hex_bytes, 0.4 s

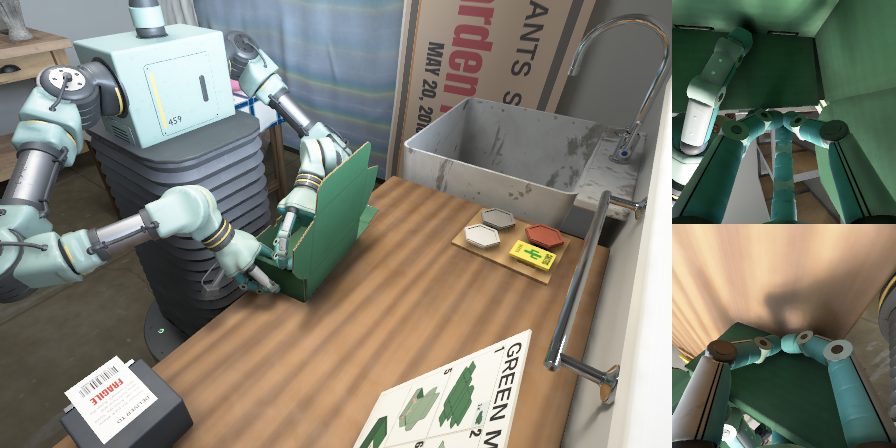R -131 574 555, 53 85 4, -47 25 85, 7, tips 0 -11 143, 8 1 142, -14 8 146. L -97 496 543, -24 52 -82, 93 38 -4, 0, tips 0 7 147, 7 -4 147, -6 -4 147. Base. Camera 1362, 0 60 80, 100 0 0

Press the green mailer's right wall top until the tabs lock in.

800800800800800800FFF80080080080080080080080080084882982F7F17FC7F7FFF800800800800800800800800800800800800
